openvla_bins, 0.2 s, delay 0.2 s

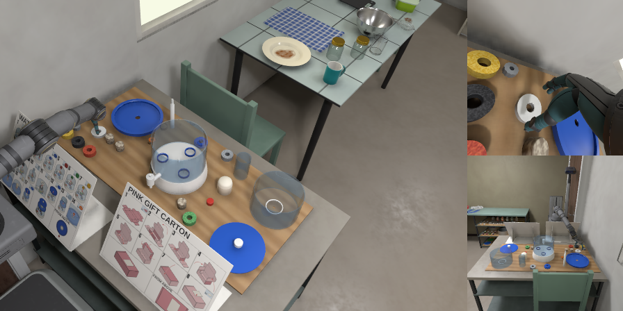R -557 -127 1700, -11 65 75, -20 -75 63, 71, tips 13 -3 105, 20 82 106, 6 81 106. Base. Camera 1317, 11 -65 -75

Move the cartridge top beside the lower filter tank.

127 135 136 128 128 128 226 128 128 128 128 128 128 128 128 128 128 128 128
